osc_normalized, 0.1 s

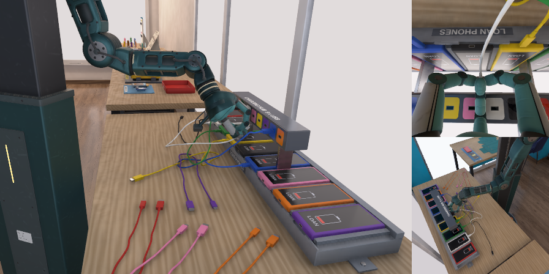R 184 -507 101, 36 -65 -67, 92 13 37, 9, tips 0 -14 137, 13 8 137, 8 -5 127. Base. Camera -693 -624 412, 90 25 -36, 28 -96 4

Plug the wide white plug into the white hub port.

[0.000, 0.002, 0.011, 0.000, 0.000, 0.000, 1.00, 0.000, 0.000, 0.000, 0.000, 0.000, 0.000, 0.000, 0.000, 0.000, 0.000, 0.000, 0.000]
